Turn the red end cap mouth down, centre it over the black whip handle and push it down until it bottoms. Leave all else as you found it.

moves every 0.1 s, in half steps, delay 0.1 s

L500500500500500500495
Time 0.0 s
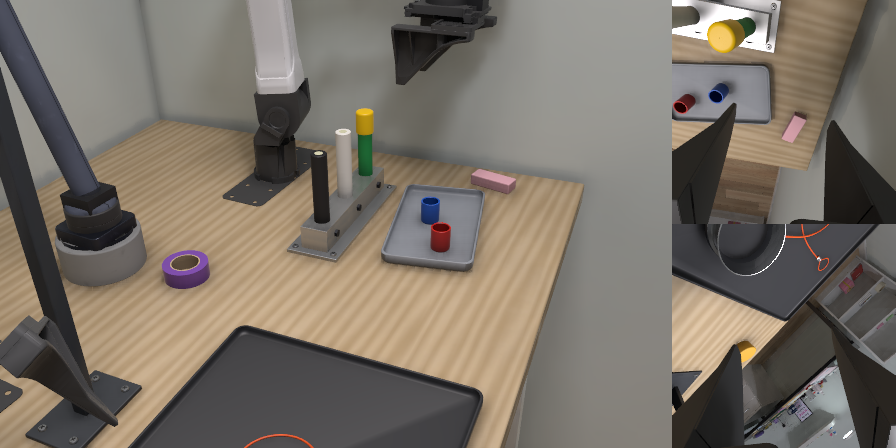C530 R455587321571568481562453563075 L524579478501600499547501588075

L501500492496510497500
L505502483489524494495
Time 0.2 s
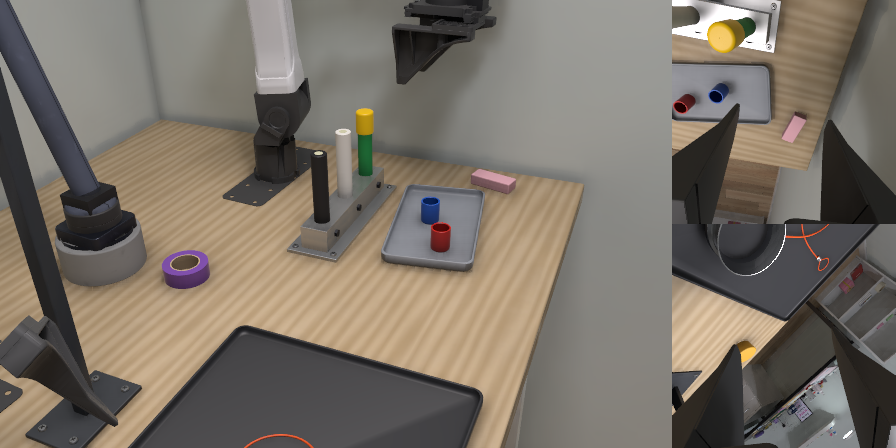C530 R455587321571568481562453563075 L524579477501600499548501588070

L505504470483534491500
L505508458481536491496
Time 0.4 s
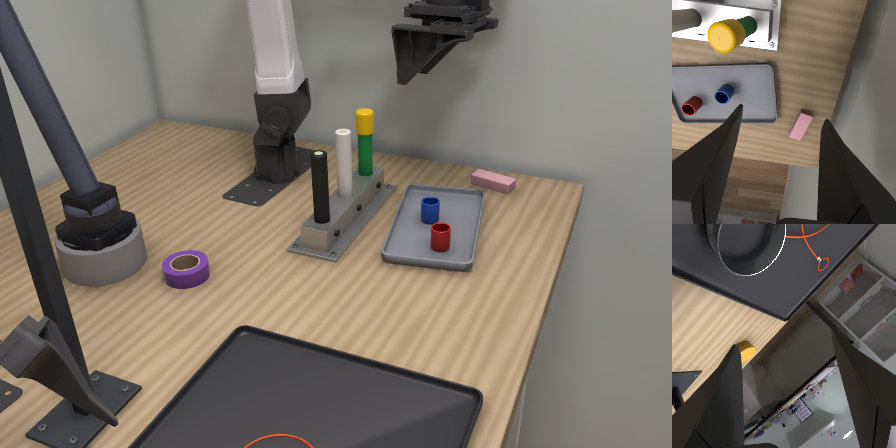C530 R455587321571568481562453563075 L524580476502600495555503583065

L506510450481538491500
L510514449481538493495
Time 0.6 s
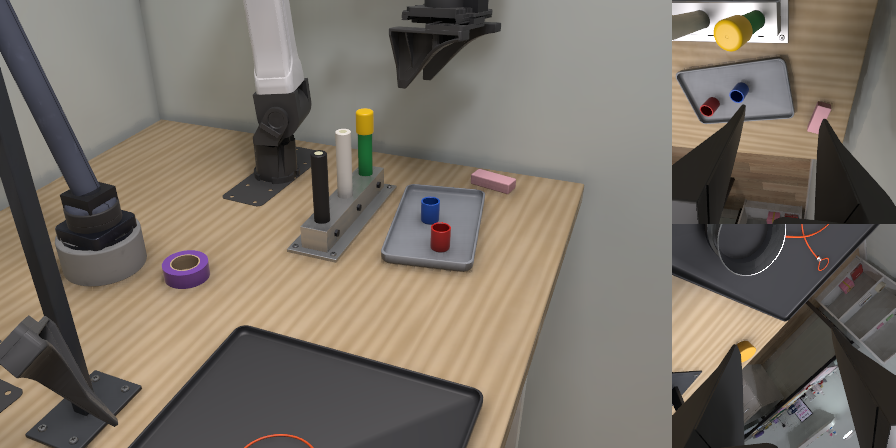C530 R455587321571568481562453563075 L525580472503599489565506576061

L510516449481538493500
L511520447481538493500
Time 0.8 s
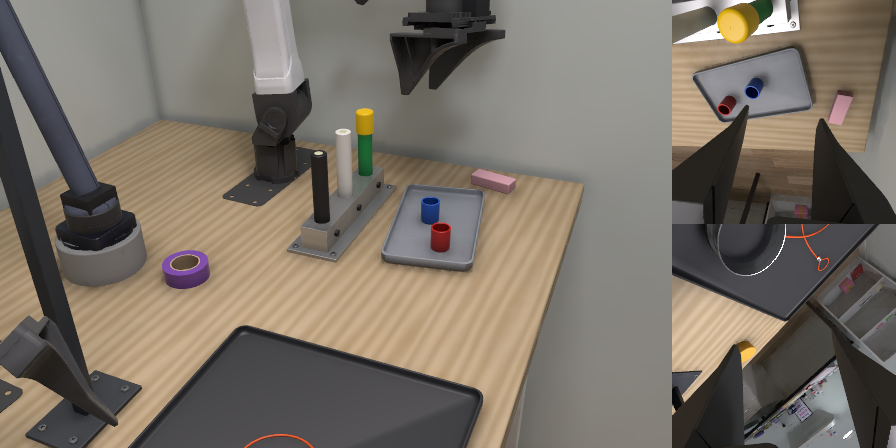C530 R455587321571568481562453563075 L526581468504599484572508569056

L511526445481538493500
L509530445481538493500
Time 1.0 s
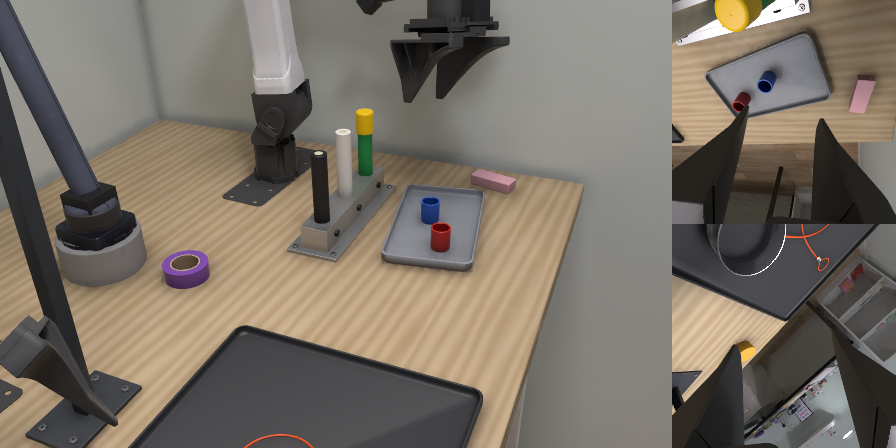C530 R455587321571568481562453563075 L527583462504597476582510557056

L507532446483536495500
L506532448482536497500
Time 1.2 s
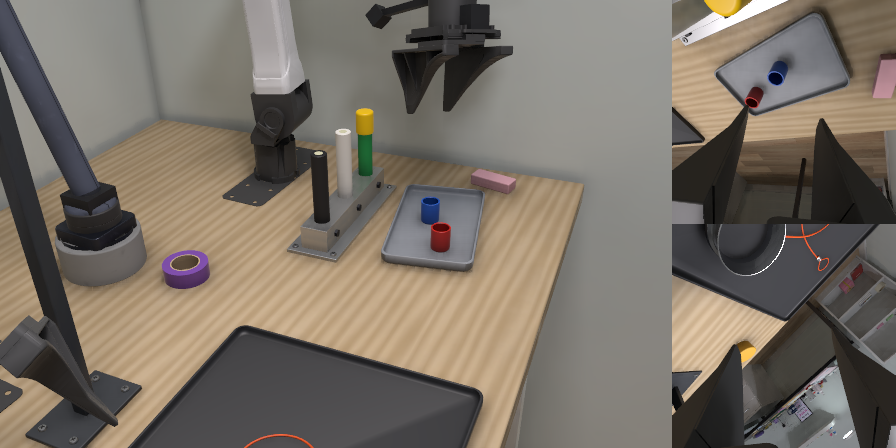C530 R455587321571568481562453563075 L528586457504595470588511546056

L506534448482538497500
L506536450483538495500
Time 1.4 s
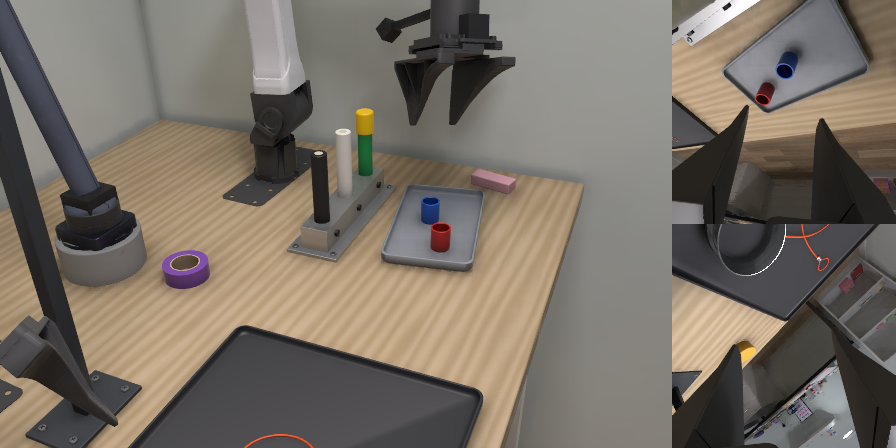C530 R455587321571568481562453563075 L529588453501593464593512534056

L506538450483538495500
L506538452483538495500
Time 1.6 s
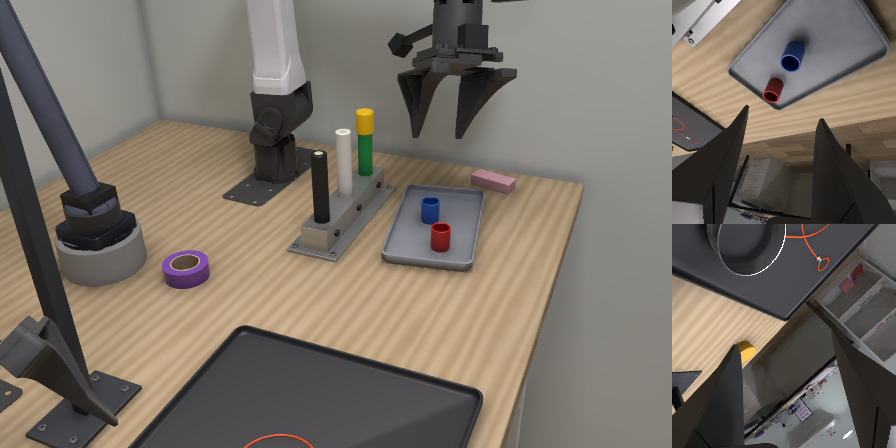C530 R455587321571568481562453563075 L530591448499591459597511522056

L503538454483538495500
L499540455483538495500
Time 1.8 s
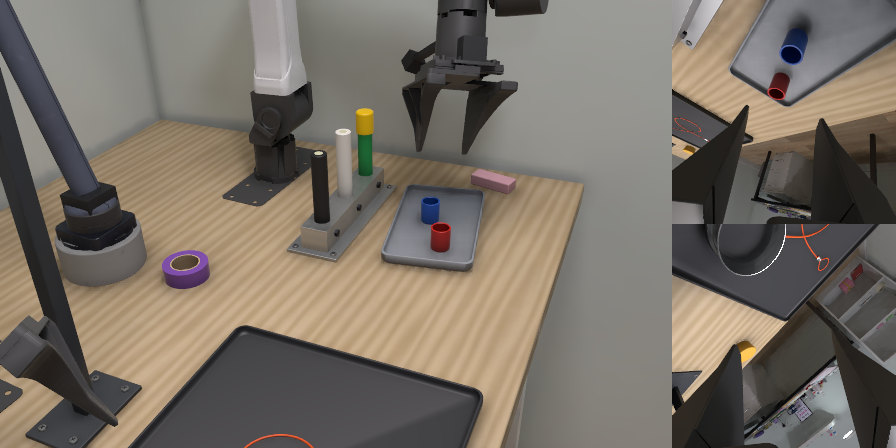C530 R455587321571568481562453563075 L530594444495589455599510509056

L499542457483536495500
L501544458483538495500
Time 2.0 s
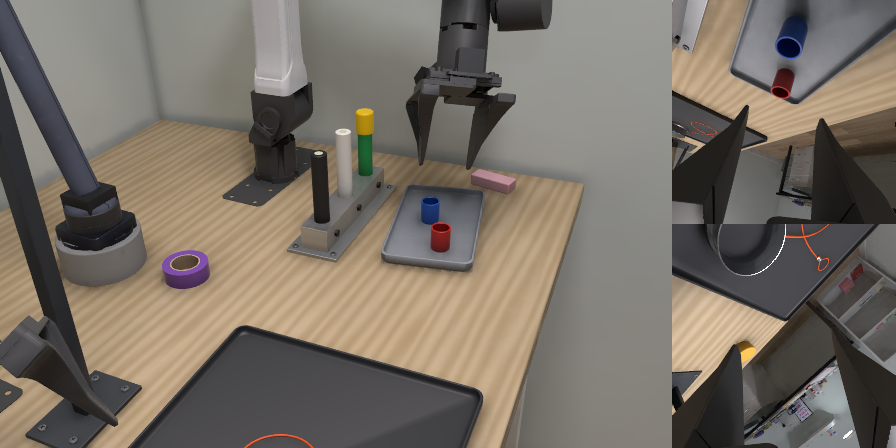C530 R455587321571568481562453563075 L531598440492586450600508496056

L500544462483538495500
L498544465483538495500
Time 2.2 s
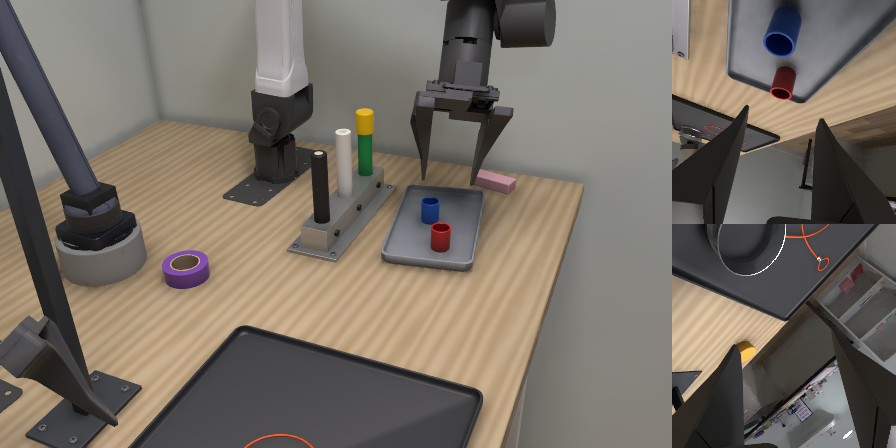C530 R455587321571568481562453563075 L531601436487584447599505484056

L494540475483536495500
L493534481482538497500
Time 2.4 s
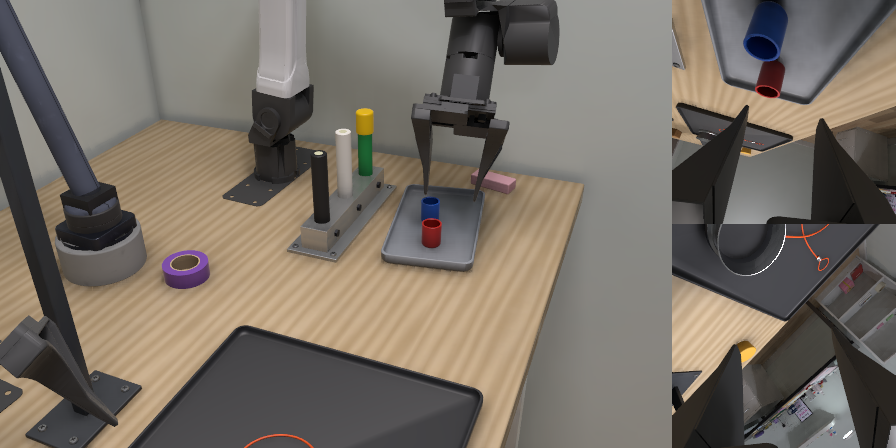C530 R455587321571568481562453563075 L531604434484582445597502475056

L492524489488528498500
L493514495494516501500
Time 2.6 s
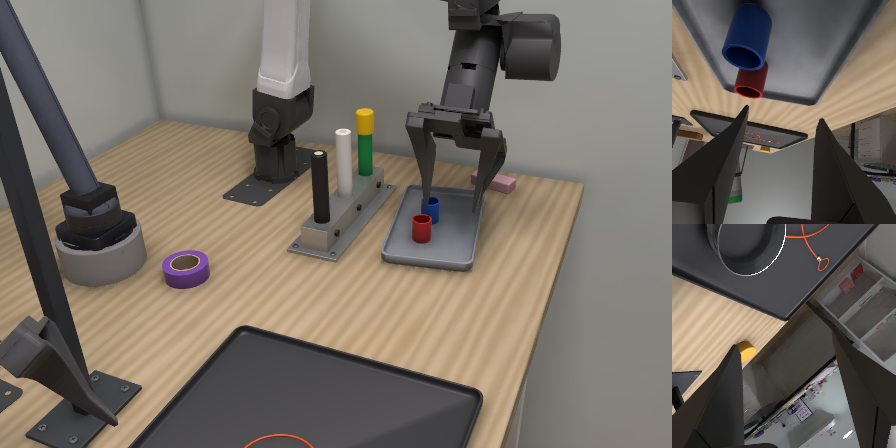C530 R455587321571568481562453563075 L531607432477578442592497460056

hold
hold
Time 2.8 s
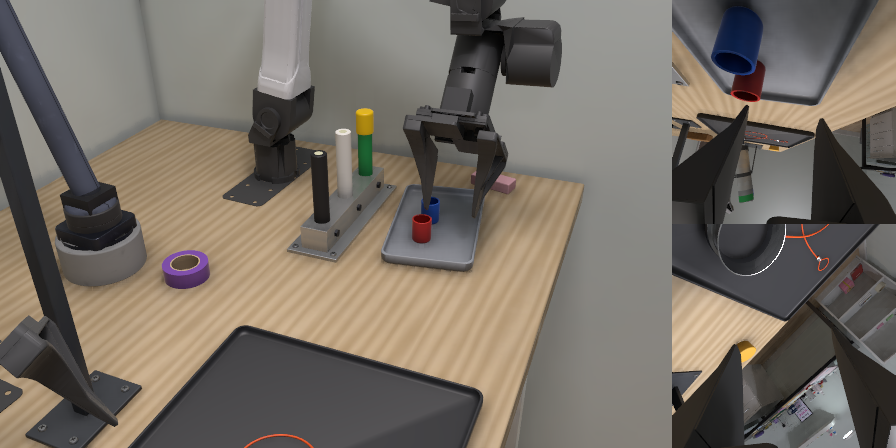C530 R455587321571568481562453563075 L531608431476578442590496457056

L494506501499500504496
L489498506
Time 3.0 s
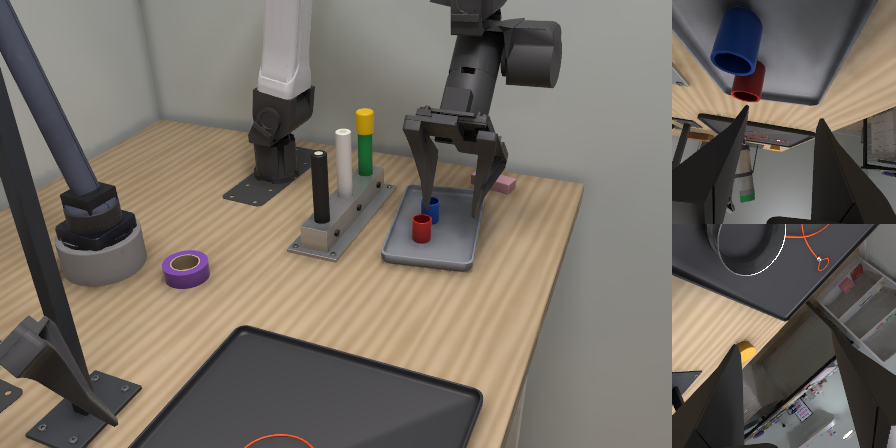C530 R455587321571568481562453563075 L531608431476578442590496457056

L480492513500500502495
L469490519
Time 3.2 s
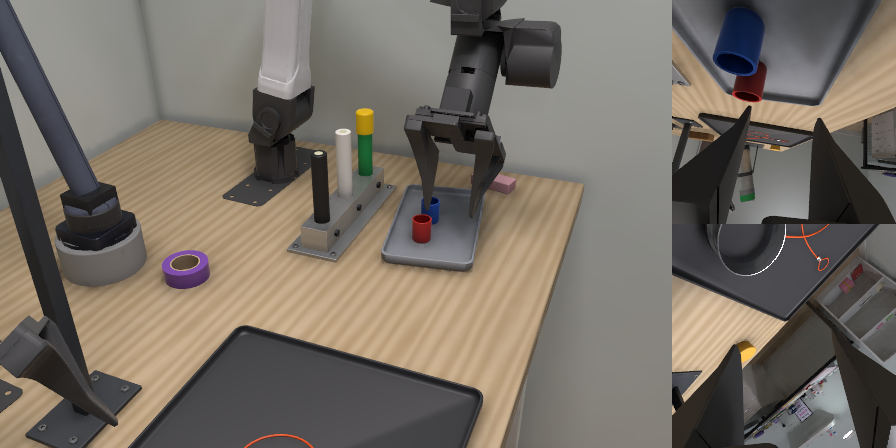C530 R455587321571568481562453563075 L531608431476578442590496457052

L464490522498498502496
L469494519498498500500
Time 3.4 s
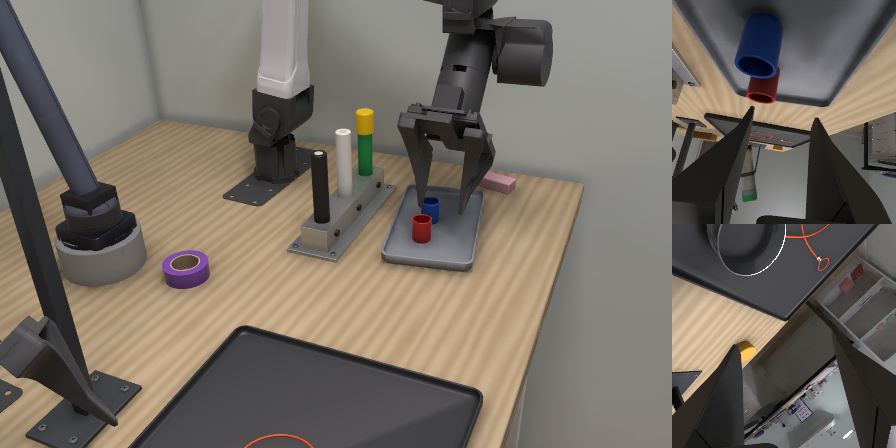C530 R455587321571568481562453563075 L528607433475578442590497457047

L478504511
L482522499
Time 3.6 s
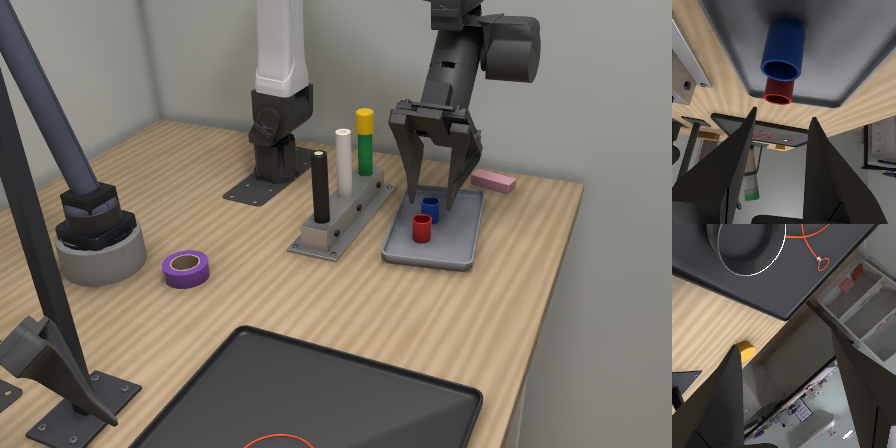C530 R455587321571568481562453563075 L525607435476578442590496457043

L487536490498498502500
L490540486
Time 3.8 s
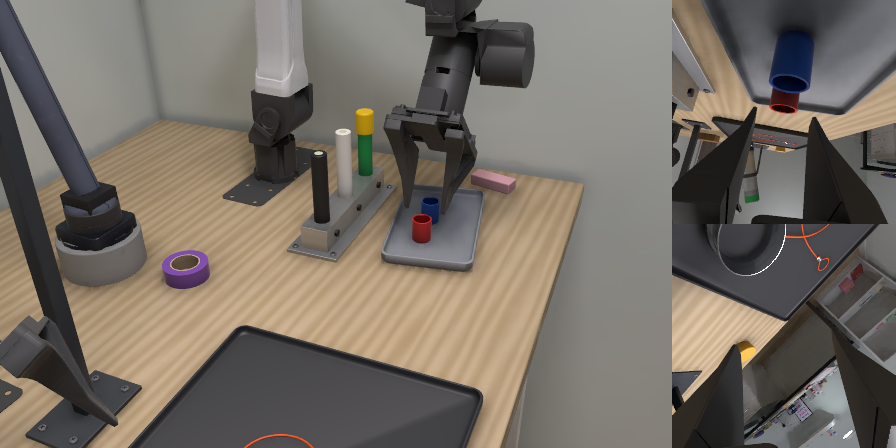C530 R455587321571568481562453563075 L523610435476578442591497458043

L492538487500500502500
L489532490
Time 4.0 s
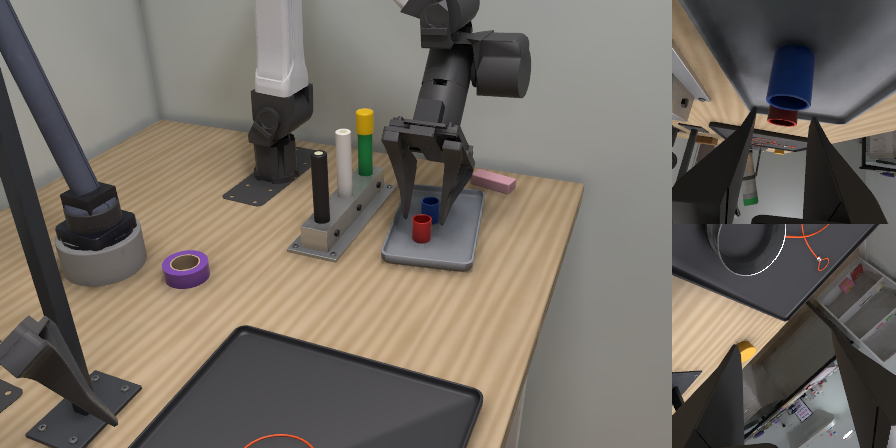C530 R455587321571568481562453563075 L523612434476577441591496458043

L489526492
L492518497
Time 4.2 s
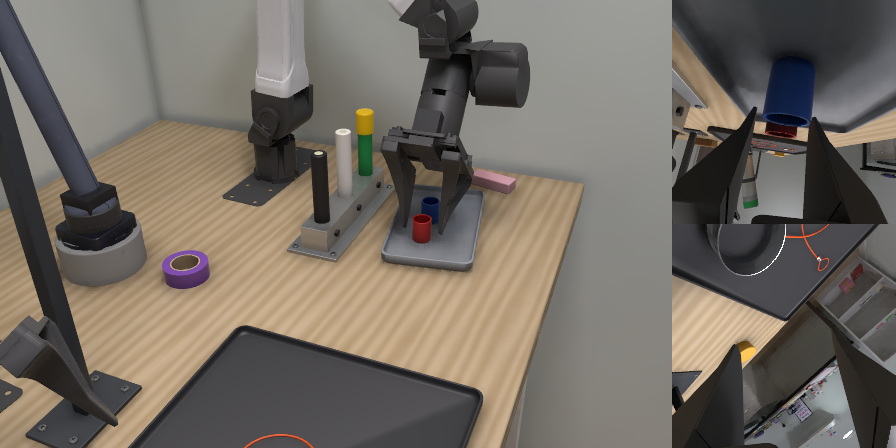C530 R455587321571568481562453563075 L522615433476577441591496458043

L494512499
hold
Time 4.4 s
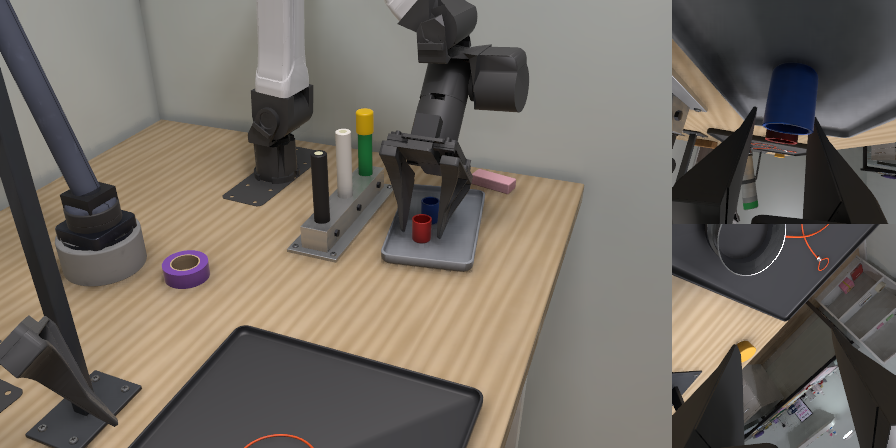C530 R455587321571568481562453563075 L522616432476577441591496458043

L496508499500500502460
L496508499500500502460
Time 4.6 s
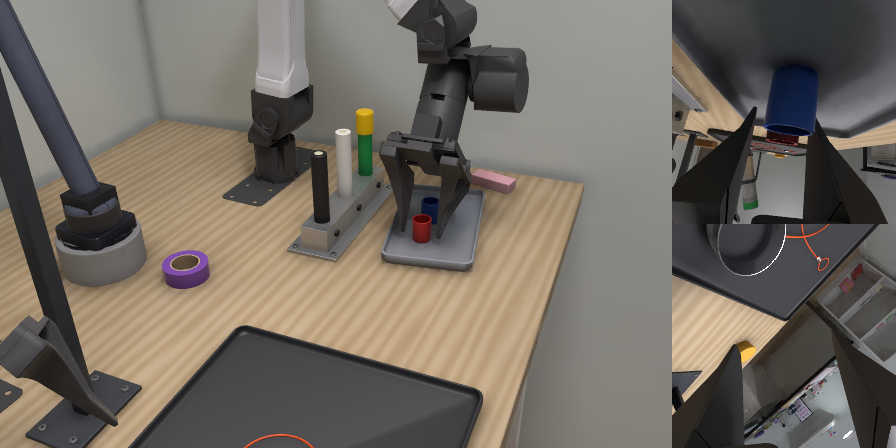C530 R455587321571568481562453563075 L522616432476577441591496458039

L496508499502500502471
hold
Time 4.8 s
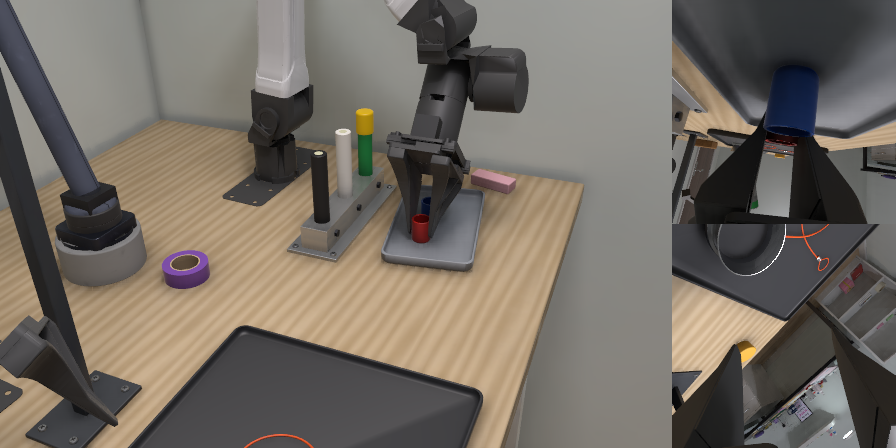C530 R455587321571568481562453563075 L522616432476577441591496458023

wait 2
L500494498507500497500
L505480495511502492500
L506470489521504483500
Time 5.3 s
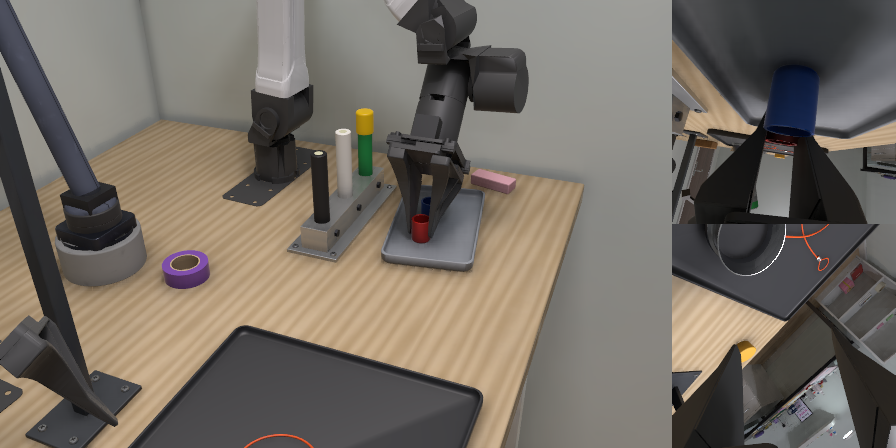C530 R455587321571568481562453563075 L522616432476578442591496458023

L509464481526506478500
L508466473530508475500
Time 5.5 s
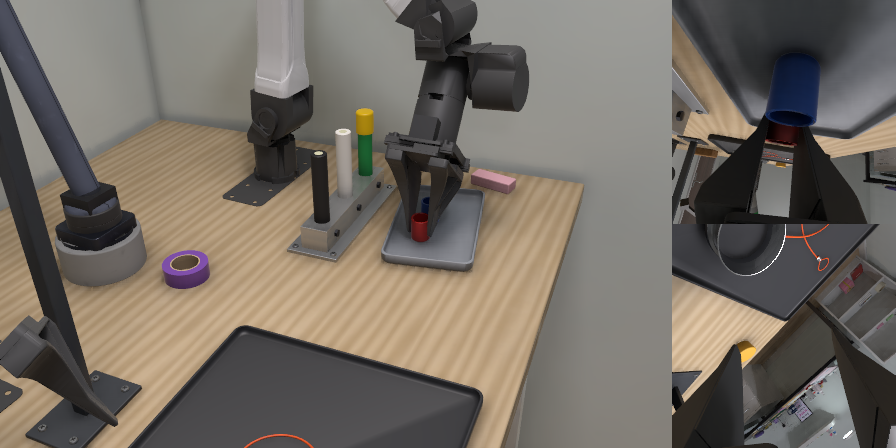C530 R455587321571568481562453563075 L522614432478582448590497456023

L507474469530508475500
L504482464532508475500
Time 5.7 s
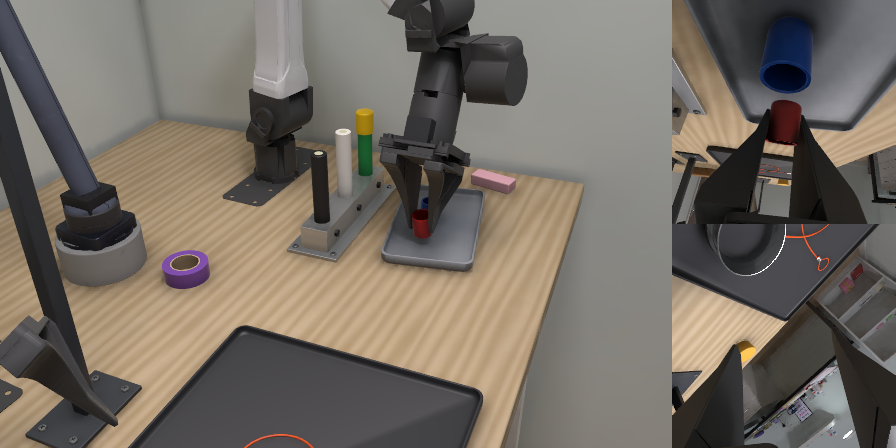C530 R455587321571568482562453563075 L523612429483589457588494453023

L502490464534506477500
L500494464536506478500
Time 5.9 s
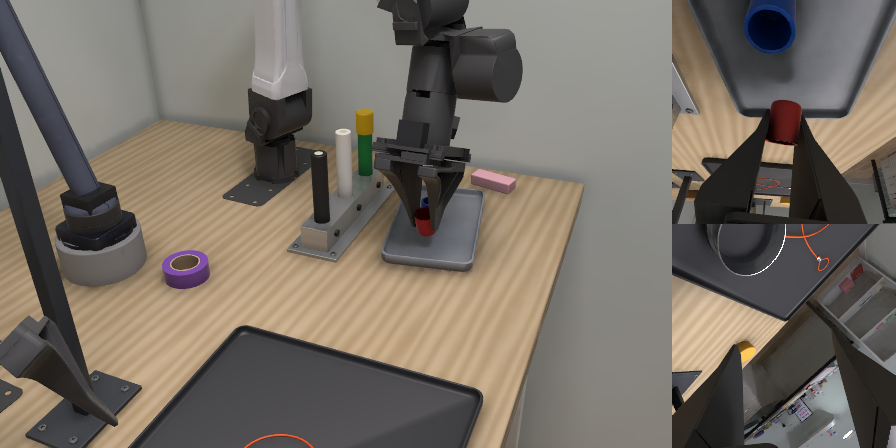C530 R455587321571568481562453563075 L523609426490594466586491450023

L500496464536508478500
L500498462534508477500
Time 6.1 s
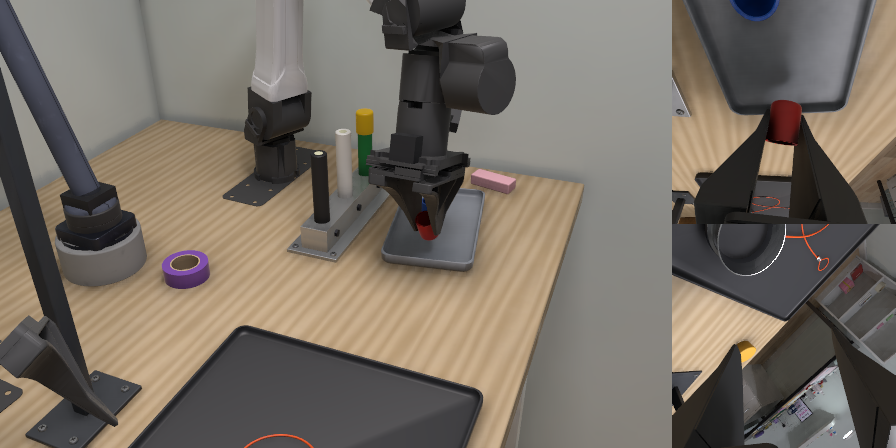C530 R455587321571568481562453563075 L523609422497597477584490447023

L502500462534508477500
L502504462534508477500
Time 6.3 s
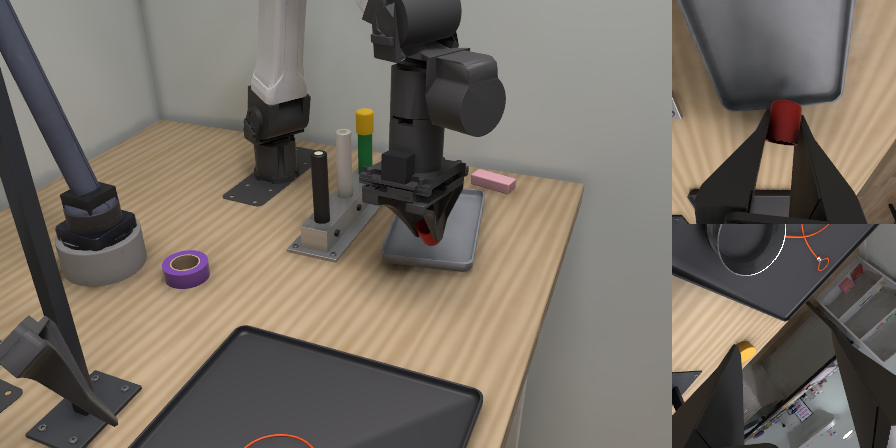C530 R455587321571568481562453563075 L523608418504599488582490443023

L502508462534508477500
L502510464534508477500
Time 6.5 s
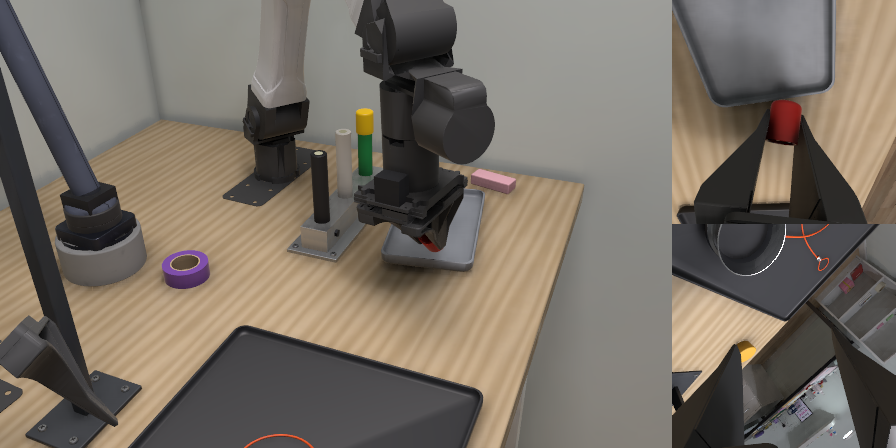C530 R455587321571568481562453563075 L524609415512599499579490440023

L504512464536510476500
L501514468534510475500
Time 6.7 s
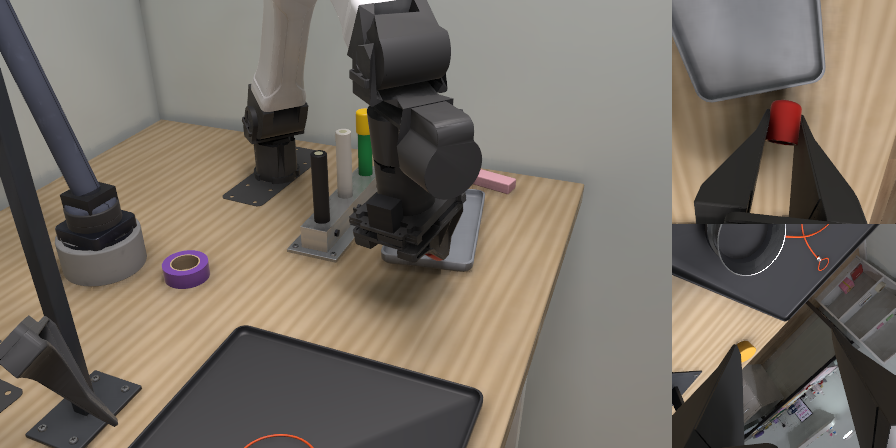C530 R455587321571568481562453563075 L524609411519598509577491437023

L500516474534508475500
L501516482534508475500
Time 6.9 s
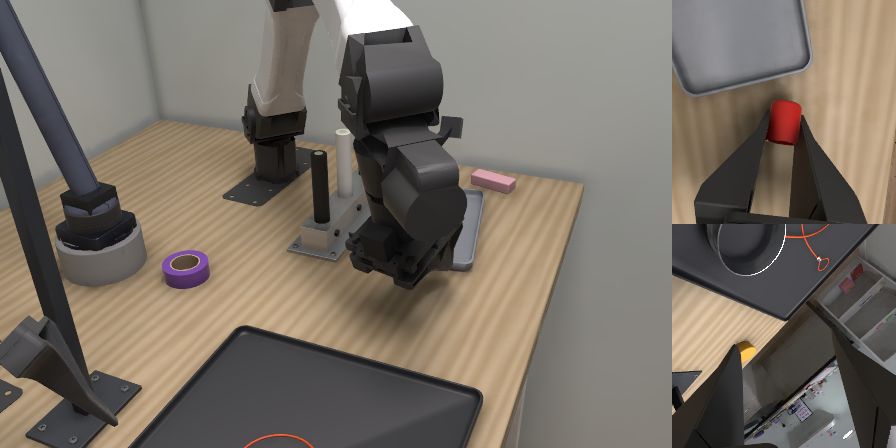C530 R455587321571568481562453563075 L524610408527594519574492433023

L500516490534508477500
L499510496523506483500
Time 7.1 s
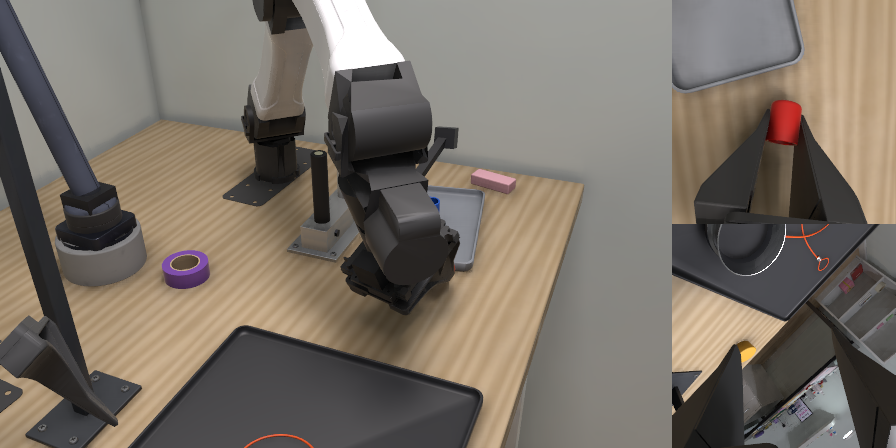C530 R455587321571568481562453563075 L524612406535589528572494431023

L500506498511504492500
hold
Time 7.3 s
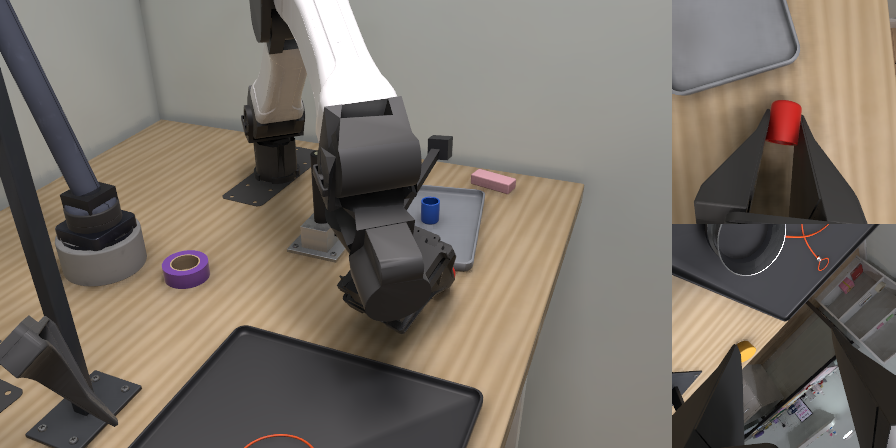C530 R455587321571568481562453563075 L524613405541584535570496429023

hold
L498516502
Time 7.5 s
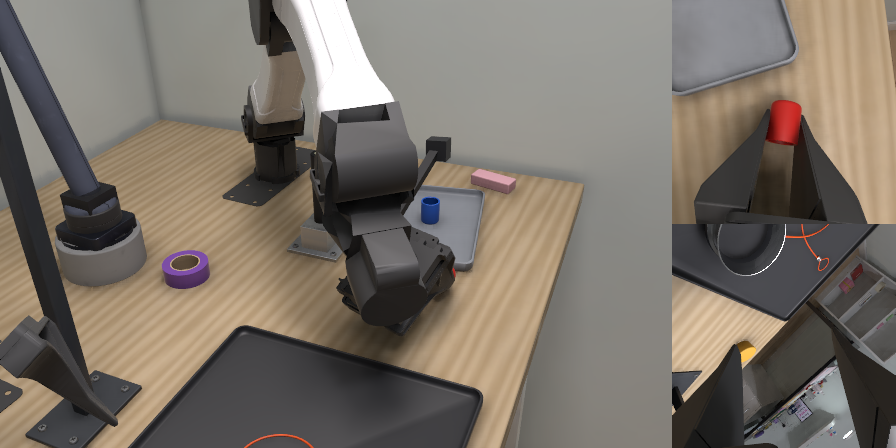C530 R455587321571568481562453563075 L524613405541584535570495428023

L495528503
L497528504
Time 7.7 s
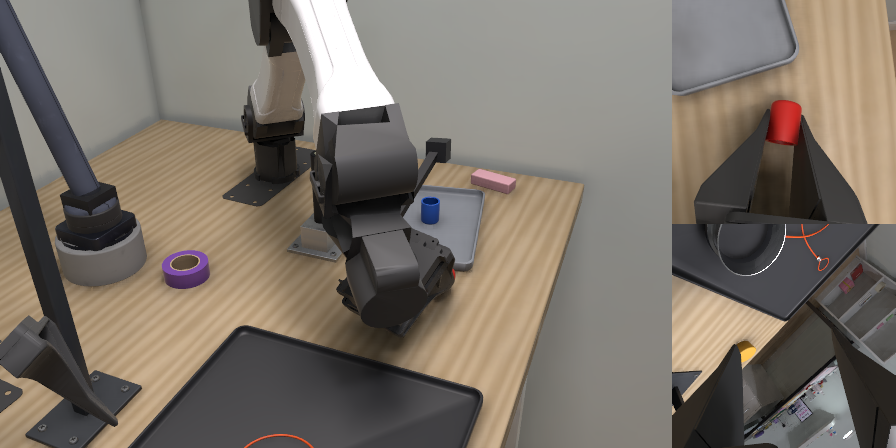C530 R455587321571568481562453563075 L524614405541584535570495428023

L497520506504500499519
hold
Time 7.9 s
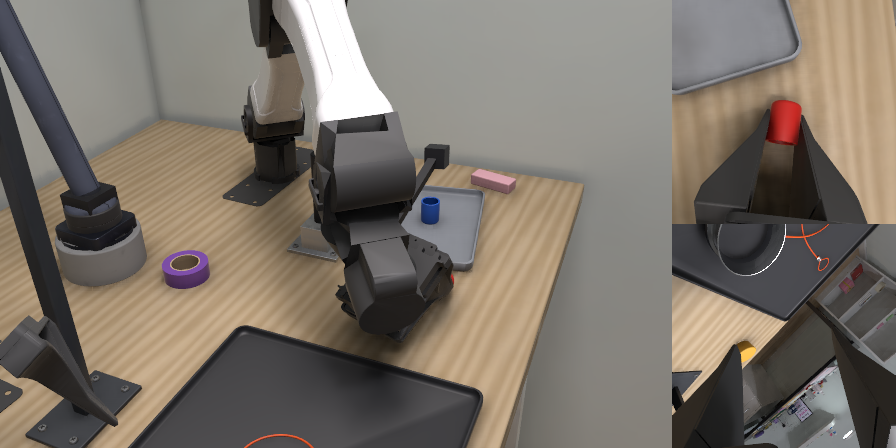C530 R455587321571568481562453563075 L524615405542584535569495428023

hold
hold
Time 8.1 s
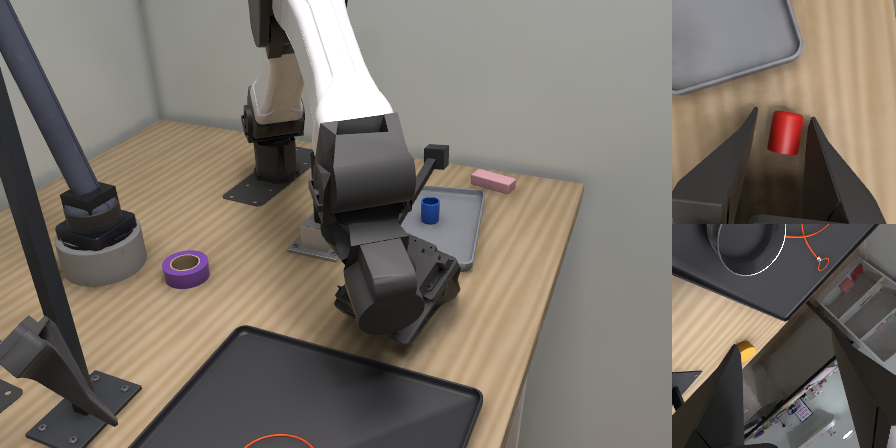C530 R455587321571568481562453563075 L524615405542584535570496428042

L500514502502500502504
L500510502492502509500
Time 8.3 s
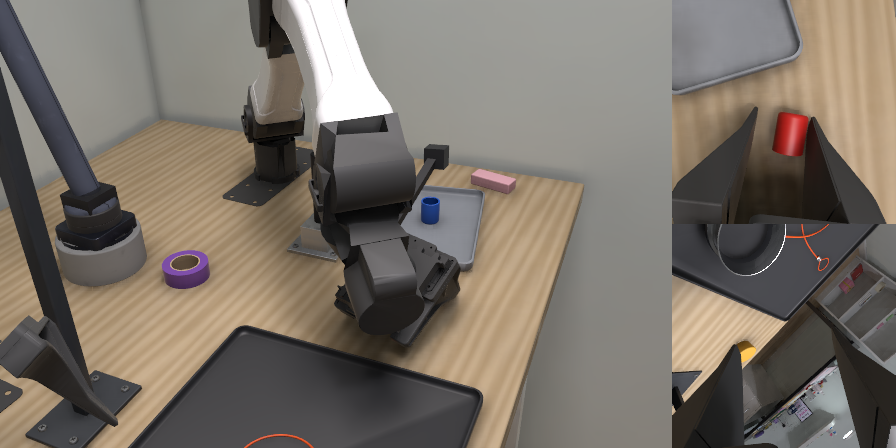C530 R455587321571568481562453563075 L524615405542584535570496428042

L500504500485502518500
L500494500476500524500
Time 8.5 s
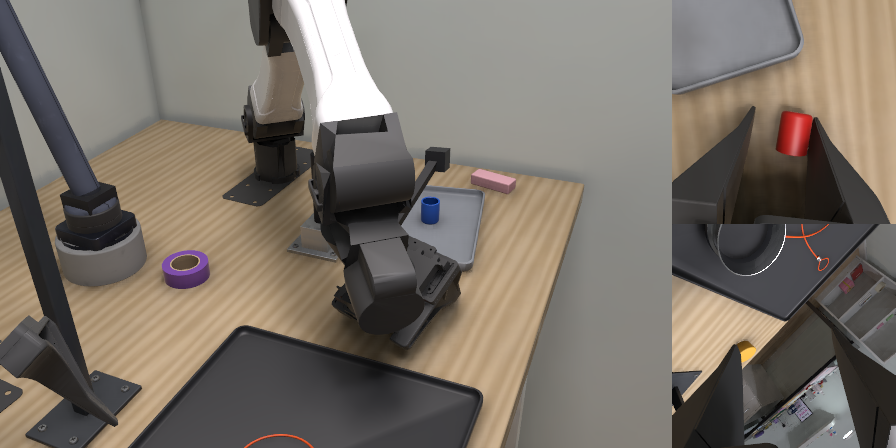C530 R455587321571568481562453563075 L524616405540586533569496428046

L500492500471498530500
L498488500467500531500
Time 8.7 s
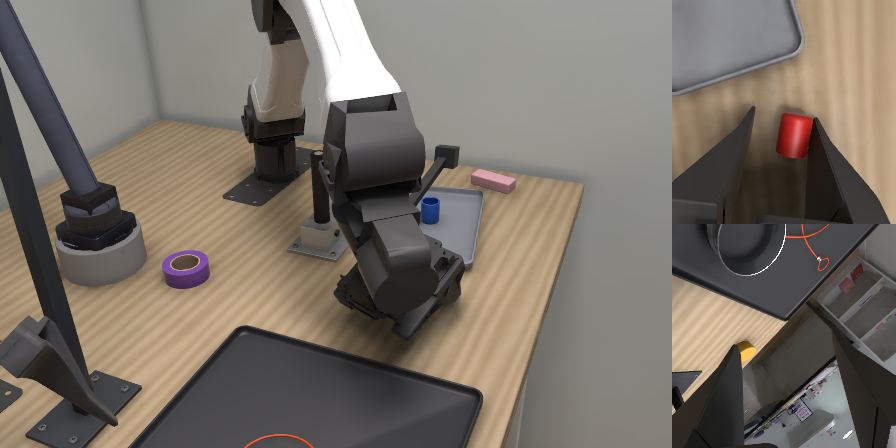C530 R455587321571568481562453563075 L524616406532591527570497428046

L499484496467502529500
L499480496467502529500
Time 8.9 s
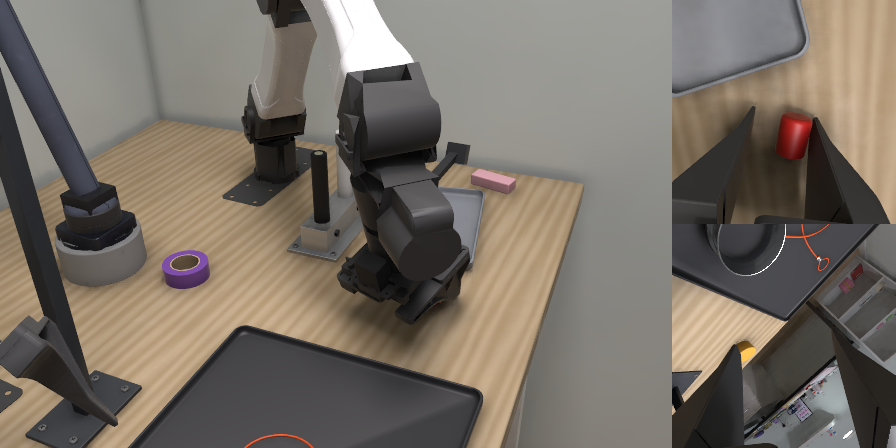C530 R455587321571568481562453563075 L524616406522596517570497429046

L501482496469502529500
L500482498469500529500
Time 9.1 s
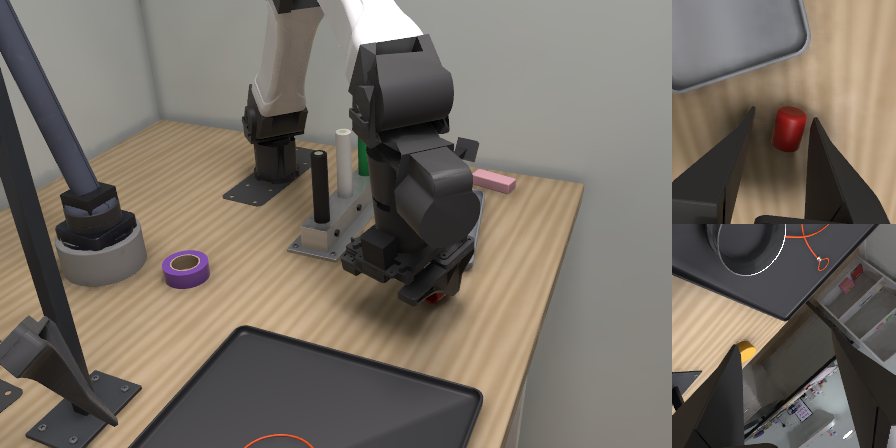C530 R455587321571568481562453563075 L524614405513599508570496429046

L500484498469500527500
L500484498467502527500
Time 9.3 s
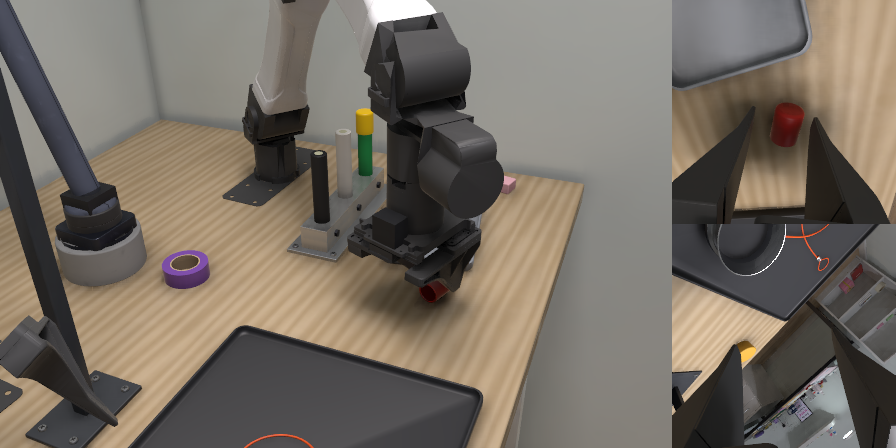C530 R455587321571568481562453563075 L524613405503600499571497429046

L502484498467502527500
L502482498467502527500
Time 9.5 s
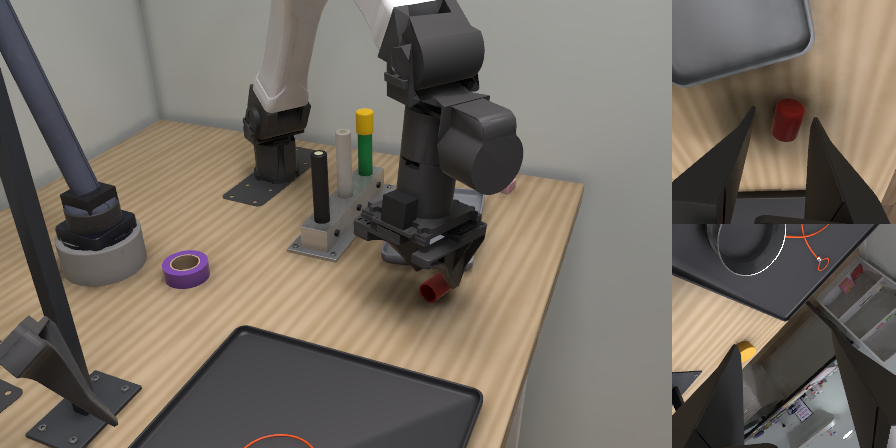C530 R455587321571568481562453563075 L524613406494599489571497429046

L502482498467502527500
L500488500467502527500
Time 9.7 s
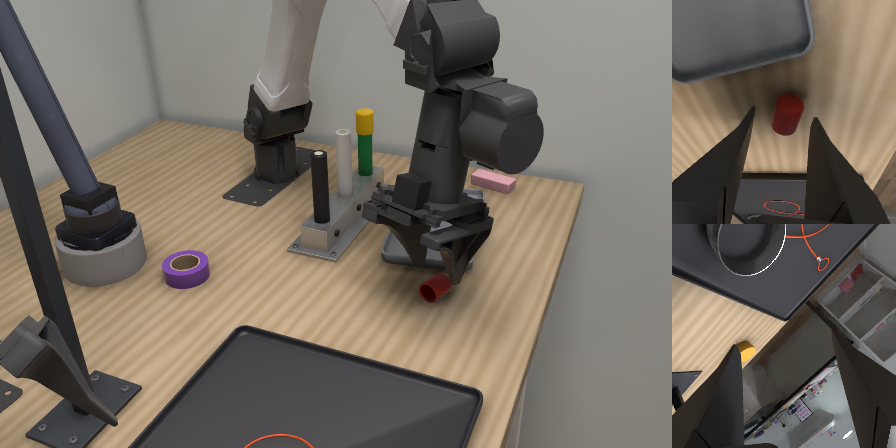C530 R455587321571568481562453563075 L524612406485597480571496429046

L502494498469502527500
L500500498469502529500
